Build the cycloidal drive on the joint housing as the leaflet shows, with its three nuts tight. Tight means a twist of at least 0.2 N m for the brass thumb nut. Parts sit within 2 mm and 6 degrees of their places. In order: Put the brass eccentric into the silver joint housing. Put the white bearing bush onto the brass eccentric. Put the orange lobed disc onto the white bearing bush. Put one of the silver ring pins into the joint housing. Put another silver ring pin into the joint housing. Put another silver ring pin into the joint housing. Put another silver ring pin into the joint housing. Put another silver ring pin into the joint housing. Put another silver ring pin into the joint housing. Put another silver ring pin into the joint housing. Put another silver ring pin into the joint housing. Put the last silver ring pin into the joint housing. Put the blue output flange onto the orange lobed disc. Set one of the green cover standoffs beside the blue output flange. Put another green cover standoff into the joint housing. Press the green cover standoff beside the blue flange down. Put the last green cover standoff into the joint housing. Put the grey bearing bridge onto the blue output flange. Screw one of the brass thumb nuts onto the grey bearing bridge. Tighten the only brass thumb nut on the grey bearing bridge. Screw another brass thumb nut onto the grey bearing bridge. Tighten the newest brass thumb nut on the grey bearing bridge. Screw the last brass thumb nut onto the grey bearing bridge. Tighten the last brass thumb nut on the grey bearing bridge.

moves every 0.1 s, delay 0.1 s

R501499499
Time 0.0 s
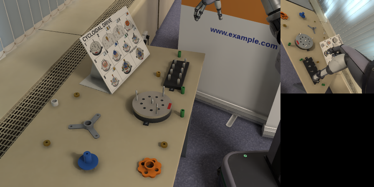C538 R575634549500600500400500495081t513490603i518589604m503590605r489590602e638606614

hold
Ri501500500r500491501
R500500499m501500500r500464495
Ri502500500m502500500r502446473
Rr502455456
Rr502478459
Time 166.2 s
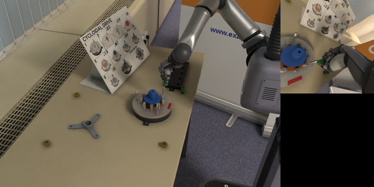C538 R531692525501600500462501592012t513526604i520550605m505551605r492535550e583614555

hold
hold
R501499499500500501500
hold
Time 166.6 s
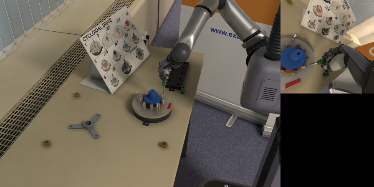C538 R531693525501600500461500592012t513526604i520550605m505551605r492535550e583614555

hold
R500502499
R499504499
R499506500
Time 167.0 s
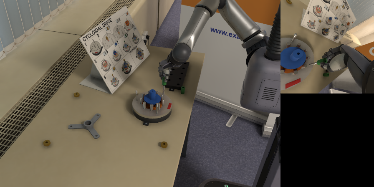C538 R531693525500600500461500592012t513526604i520550605m505551605r492535550e583615555

R500507500
R500507499
R500506499
R500504499
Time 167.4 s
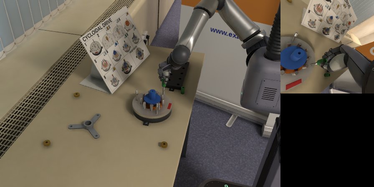C538 R531696525500600500461500592012t513526604i520550605m505551605r492535550e582616554

hold
Rt501505499i499498499m500496499
hold
hold
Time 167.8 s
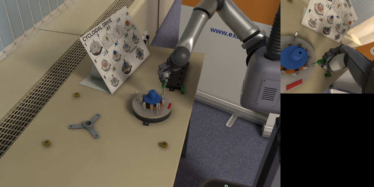C538 R531696525500600500461500592012t513526604i520550605m505551605r492535550e582616554

R501507499
R500515499
R500523499
R500526499
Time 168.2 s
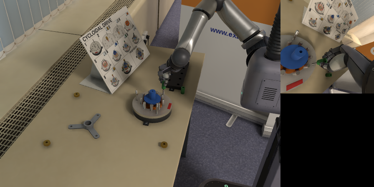C538 R531700525500600500461500592011t514526604i520550605m505550605r492535550e580618554

R501526499
R501524499
R501516499
hold
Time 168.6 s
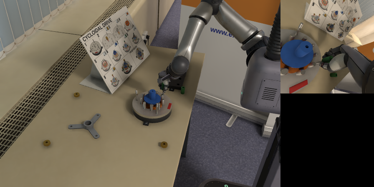C538 R531709525500600500461500592007t514529604i519549604m505548604r492535550e576621553

Rt499502499i500499500
hold
hold
hold
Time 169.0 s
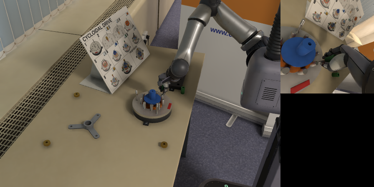C538 R531710525500600500461500592004t513531603i519548604m505547604r492535550e576622553

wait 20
R500499500t500501500m500501500
R500497500t499497501i500504501m500505501r500500502
R500490500t499492501i501509501m500509501r500499504
R501483500t499491501i501510501m500510501r500500505
R506482503500502500500r500499504
R513485508500504500500i500503500
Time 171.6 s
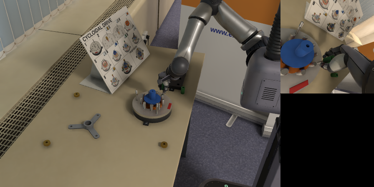C538 R531706525500600500461500592020t512523604i520556605m505556605r492534554e578619554

R522493514500507500500t500494500i500505500m500505500
R530499520500509500500
R537505525500511500500
R541508528500512500500
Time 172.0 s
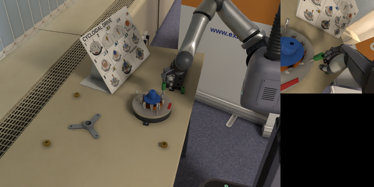C538 R539704531500600500469500595031t512518604i520561605m505561605r492534555e584617559

R540511527500512499500
R535512524500511499500
R526514517500508499500
R516515510500505500500
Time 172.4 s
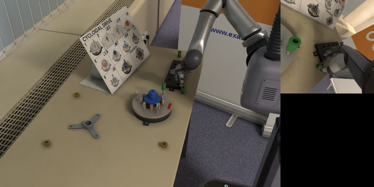C538 R552708541500600499483501599033t512517604i520562605m505562605r492534555e591618566

R508511504
R503505501
hold
hold
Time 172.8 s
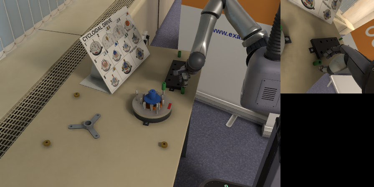C538 R555711543500600499486501599033t512517604i520562605m505562605r492534555e590619567

R500507499501500499500
R500514500t500504500i500496500m500496500
R500519500i499498500m500498500
R500518499t501506499i499497499m500497499r500500498
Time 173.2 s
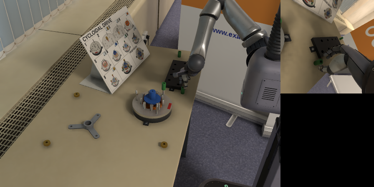C538 R555715543501600500486500599028t512519604i520560605m505560605r492534555e588621566

R500512499t501500500i500499500m500499500r500501500
R500506499t501503500i500497500m500498500r500500499
R500502499t500500501m500498501r500500501
Rt500503500i500495500m500496500
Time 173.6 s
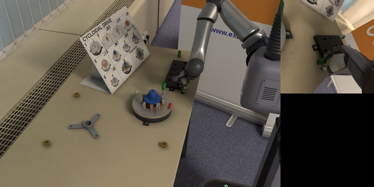C538 R555719543501600500486500599023t513522604i520557605m505558605r492534555e585623566

Rt499503500i500495500m500495500
Rt500504500i500495500m500495500
Rt500504500i500495500m500495500
Rt500503500i500495500m500495500
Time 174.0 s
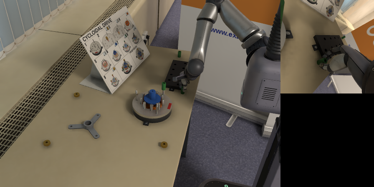C538 R555719543501600500486500599015t513525604i520552605m505552605r492534555e585623566

Rt500504500i500495500m500495500
Rt500499500i500500499m500497500
Rt500504499i499498499m500499499
Rt501507498i499498499m500499498r500500498
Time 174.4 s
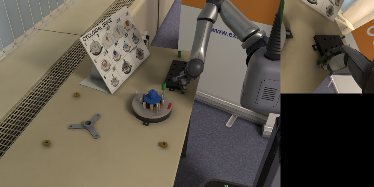C538 R555719543501600500486500599012t513525605i520550605m505550606r492534555e585623566

Ri500497500m500498499
R500497499r500500497
R500488499i500496499m500497499
R500477498t500505499r500500498
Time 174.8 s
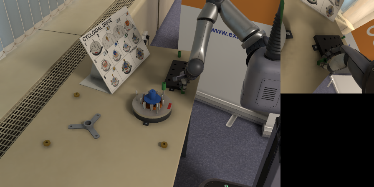C538 R555718543501600500486500599011t513526604i521550606m505550606r492534553e586623566

R497462497500498500500r500500498
R492452494500496500500e525479503
R481445489501491500500e523479499
R471444483500485500500t501506498r500501499
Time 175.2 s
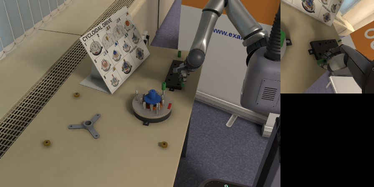C538 R552702541500600500481500598011t513526604i520549605m505550605r492534551e594615567

R458449476500478500500
R449457470500473500500
R444469466500468500500
R444479463500466500500
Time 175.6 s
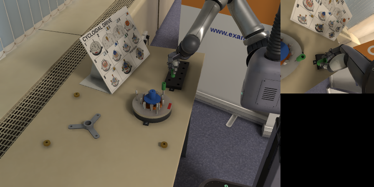C538 R536686532501600500452500588011t513526604i521549606m505550605r492535550e594611562

R450490462500464501500
R457497462500464501500
R468502463500463501500
R477505463500463501500
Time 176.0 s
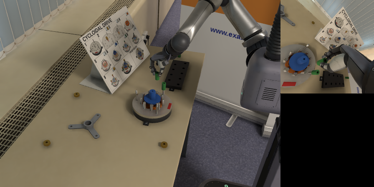C538 R520684519501600501419500558011t513526604i521549606m505550605r492535550e587613558

R487507463500463501500
R496508464499464501500
R504508465499465500500
R510508467499466500500
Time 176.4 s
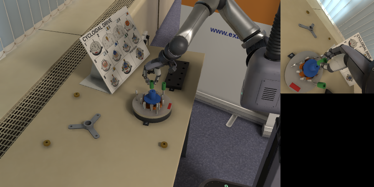C538 R517686506500600501402500517011t513526604i521549606m505550605r492535550e584617558

R513508470500470500500
R513509475500474500500
R511512481500481500500
R509514486499487500500
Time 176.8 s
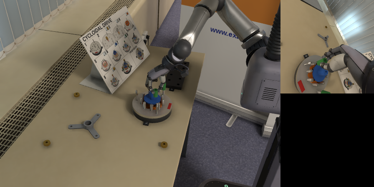C538 R521690496500600501402500482011t513526604i521549606m505550605r492535550e583619560

R505511492499493500500
hold
R501501499500499500500
hold
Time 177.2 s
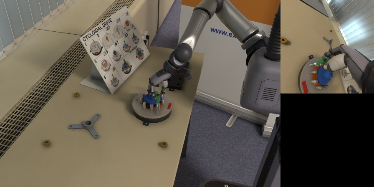C538 R522693495500600500403500477011t513526604i521549606m505550605r492535550e582620560

hold
R500500499498500501500
R499501499497500502500
R500503499
R500504499
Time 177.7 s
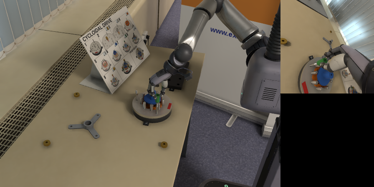C538 R522693495498600497403498477011t513526604i521549606m505550605r492535550e583621561

R500505499
R500506499
R500507499
R501506499
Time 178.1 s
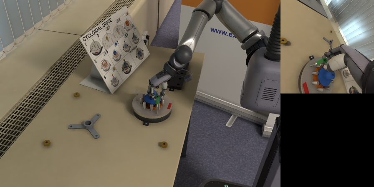C538 R522695495498600497403497477011t513526604i521549606m505550605r492535550e582622561

R501504499
hold
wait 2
R500502499
R500505499
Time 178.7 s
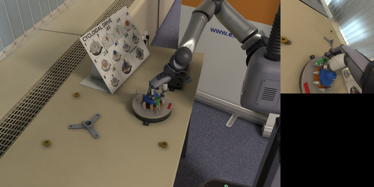C538 R522696495498600497403497477011t513526604i521549606m505550605r492535550e581623561

R500507499
R500508499
R500508499
R501507499
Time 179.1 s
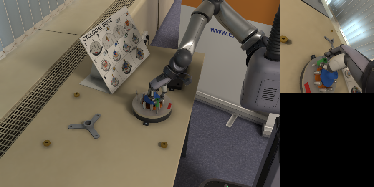C538 R522699495498600497403497477011t513526604i521549606m505550605r492535550e580624560

Ri498496498
hold
R500500499
hold
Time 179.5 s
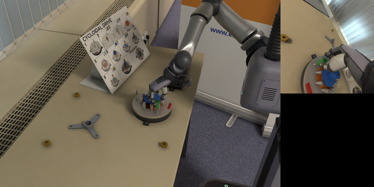C538 R522701495498600497403497477011t513526604i520549605m505550605r492535550e580624560

hold
hold
R501504499e498506503
R501510499
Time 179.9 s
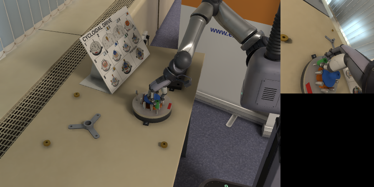C538 R522701495498600497403497477011t513526604i519549605m505549605r492535550e579625561

R500516500
R500518499
R500517499
R501515499
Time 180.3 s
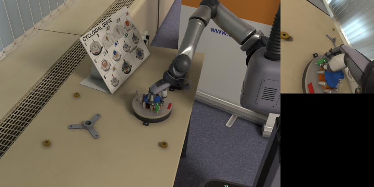C538 R522706495498600497403498477011t513526604i519549605m505549605r492535550e577629561

hold
R500504499t501504500i500498500m500499500
R500500499t500501500i500499500
R500498499t500499500i500501500m500501500
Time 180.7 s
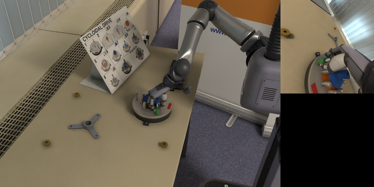C538 R522709495498600497403497477011t513526604i520550605m505550605r492535550e576630561

R501491499t500498500i500502500m500502500
R500482499501500499500t500497500i500504500m500504500
R500472499502500499500t500496500i500504500m500505500
R500466499503500498500t500496500i500506500m500506500r500499502
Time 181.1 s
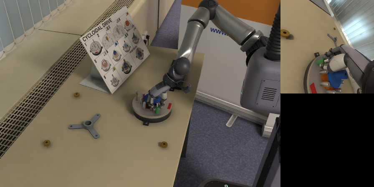C538 R522704495499600498403498478018t513522605i520553605m505553605r492535550e578626560

R501464498t500498500m500505500r500499504
R501465498r500499504e512485501
R500471499r500500503
R500477500i500501500r500500502
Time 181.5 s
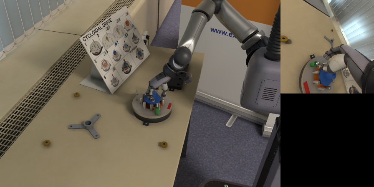C538 R522693495500600500403500477025t513520604i520557605m505558605r492534554e582620560

R500486500
hold
hold
hold
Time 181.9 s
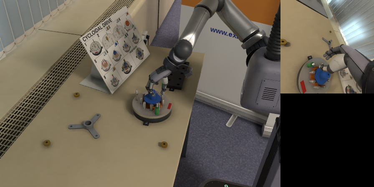C538 R522689495500600500403500477025t513520604i520558605m505558605r492534555e584619560

hold
R499499498500499501500
R495497496499497503500
R488494493497495506500
R481491490496492510500e499500499
R476487488494488513500e499499498
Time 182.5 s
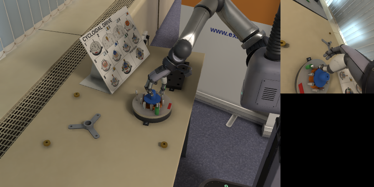C538 R519687494495600498404495474025t513520604i520558605m505558605r492534555e583620560

R473483485494484517500e499500499
R472480483494479519500e498501500
R474478482494475521500e498502500
R477477481496471523500e497503500
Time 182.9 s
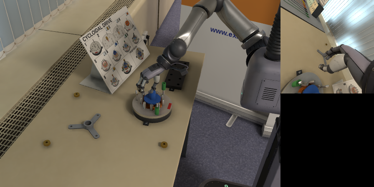C538 R509681488477596488415474455025t513520604i520558605m505558605r492534555e582619559

R483479482498468523500e497504500
R491482484501464523500e497504500
R500489488503461521500e496505500
R509496493507459518500e496505500
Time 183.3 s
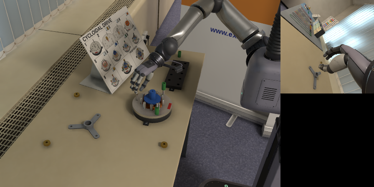C538 R502674482459587472450453427025t513520604i520558605m505558605r492534555e581620559

R517505501511458515500
R523514510514457512500
R528521520517457508500e496504498
R530526530519459504500e496504499
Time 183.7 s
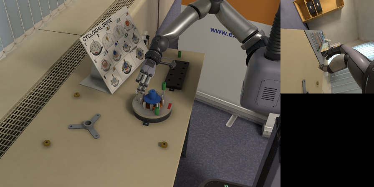C538 R508676482460584462503460409025t513520605i520558605m505558605r492534555e580622558

R531527540522461500500e496503498
R530527547523464497500e496502497
R529524552523468494500e497502497
R526519553522473491500e497502498
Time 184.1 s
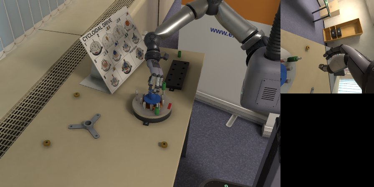C538 R519686497476592470547484413025t513520605i520558605m505558605r492534555e579623558

R523514552521477490500e497502498
R519509548519481490500e497502497
R516505541516485491500e498501497
R512502532513489493500e498501498
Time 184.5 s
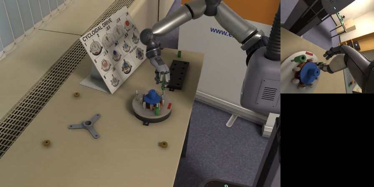C538 R528692517493599489568497427025t513520605i520558605m505558605r492534555e578624558

R509499522509492495500e498500498
R505499512506496497500e499500499
R502499504503498498500
hold
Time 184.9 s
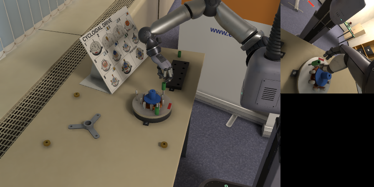C538 R531692525500600499574500433025t513520605i520558605m505558605r492534555e578624557

hold
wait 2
Rt500498500i500502500m500502500
R502500498t500496500i500504500m500504500
hold
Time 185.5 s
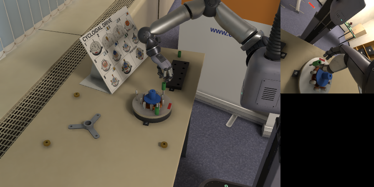C538 R531692525500600500575500433028t513519604i520560605m505560605r492534555e577624557

R501499499
hold
hold
hold
R501507499
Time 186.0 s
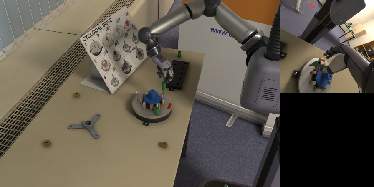C538 R531692525500600500575500433033t513517604i520562605m505562605r492534555e578624557

R501514498t500504500i500496500m500496500
R501519499t500505500i500498500m500498500
R500518499t500504500i500497500m500497500
R500513499t500504500
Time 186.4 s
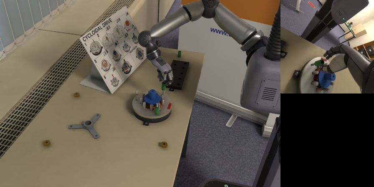C538 R531698525500600500575500433026t513521605i520560605m505560605r492534555e576626557

Rt500505499i500497499m500497499r500500498
Rt500502500i500499500m500499500r500501500
Rt500498500r500500501
Rt500503500i500497500m500496500
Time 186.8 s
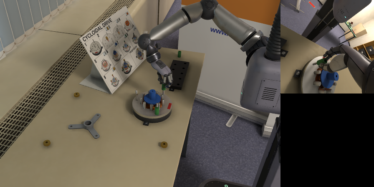C538 R531700525500600500575500433022t513523604i520558605m505558605r492534555e576627557

Ri500495500
Rt500504500m500495500
Rt500504500i500496500m500496500
Ri500495500m500496500
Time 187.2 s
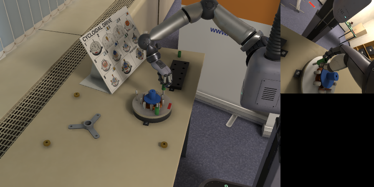C538 R531700525500600500575500433014t513526604i520553605m505553605r492534556e576627557

R501500499t500499500m500495500
Rt500502500i500499500m500499500
Rt500507498i500499499m500499499r500500498
Rt501508498
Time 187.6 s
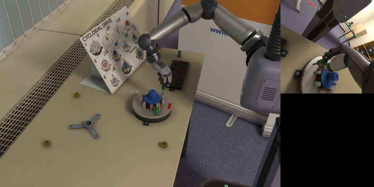C538 R531700525500600500575500433013t513526605i520551605m505551605r492534556e576627557

Rt501508498i499498499m500498499r500500497
Ri499497499m500497499
Ri499496499r500500498
Rr500500498
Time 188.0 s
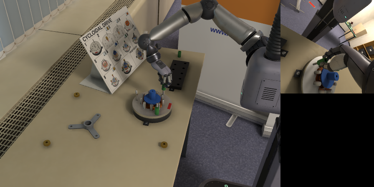C538 R531700525500600500575500433012t513527604i520552605m505551605r492534553e576627557

hold
R500498499499501498500
R499498500498501495500r500501498
R498498500497500494500
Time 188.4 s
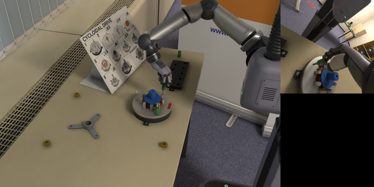C538 R531699525503600499574497433012t513527604i520552605m505551605r492534551e575628557

hold
R500500499499500498500
R501501499
R501502499
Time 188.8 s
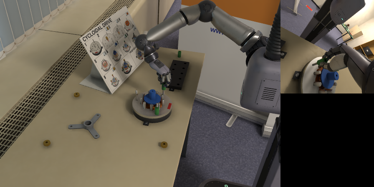C538 R531700525507600497574493433012t513527604i520552605m505551605r492535550e574630557

R501503499
R500503499
hold
hold
